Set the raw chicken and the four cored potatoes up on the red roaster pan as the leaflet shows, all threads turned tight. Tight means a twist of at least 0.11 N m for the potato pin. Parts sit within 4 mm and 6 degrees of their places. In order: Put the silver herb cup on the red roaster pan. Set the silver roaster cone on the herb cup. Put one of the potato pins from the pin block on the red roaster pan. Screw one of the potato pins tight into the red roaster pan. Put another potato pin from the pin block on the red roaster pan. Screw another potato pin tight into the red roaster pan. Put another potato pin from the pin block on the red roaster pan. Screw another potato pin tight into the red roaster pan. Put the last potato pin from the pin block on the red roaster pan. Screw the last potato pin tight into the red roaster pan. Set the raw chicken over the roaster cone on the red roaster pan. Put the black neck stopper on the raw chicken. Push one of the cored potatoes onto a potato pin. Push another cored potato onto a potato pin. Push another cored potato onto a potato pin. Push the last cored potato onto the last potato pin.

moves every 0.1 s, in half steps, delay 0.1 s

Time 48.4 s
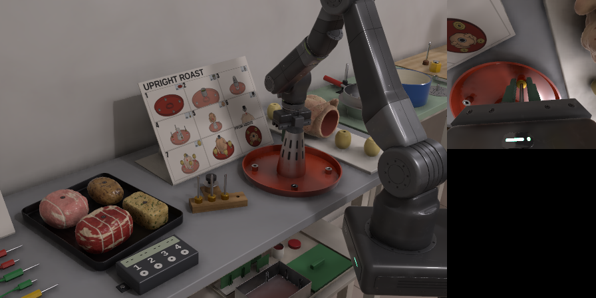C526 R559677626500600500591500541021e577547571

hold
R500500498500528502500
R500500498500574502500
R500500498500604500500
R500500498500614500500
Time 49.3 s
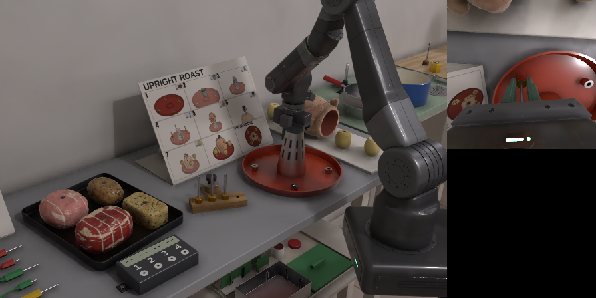C526 R559677626500600500563500423021e577547571

R500500498500614500500
R500500498500614500500
R498500498500614500500
R498500498500614500500
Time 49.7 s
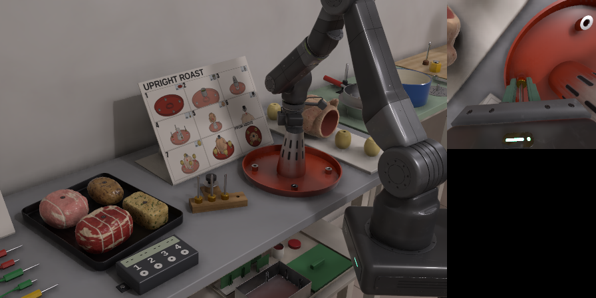C526 R559678626500600500484500401021e577547571

R498500498500614500500
R498500500500614500500
R500500500500614500500
R500500500500614502500
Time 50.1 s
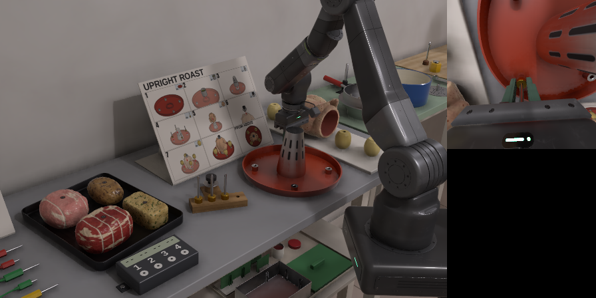C526 R559678626500600500416500447021e577547571

R500500500500614502500
R500500500500614500500
R500500500500614500500
R500500500502614500500
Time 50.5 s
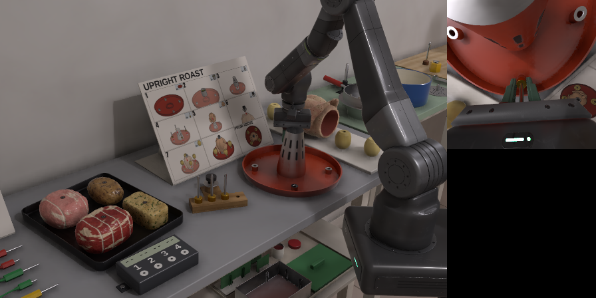C526 R559678626500600499404500528021e577547571

R500500500502614500500
R500500500500614500500
R500500500500614500500
R500500500500614500500
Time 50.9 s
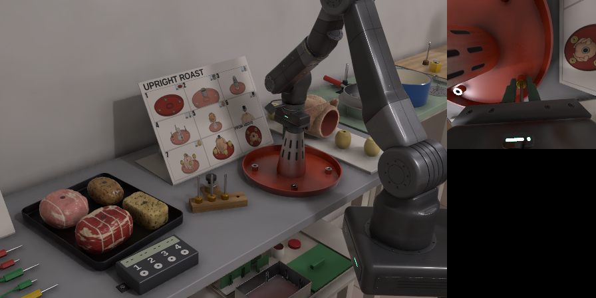C526 R559678626500600499457500590021e577547571

R500500500502614500500
R500500500502614500500
R500500498500614500500
R500500498500614500500
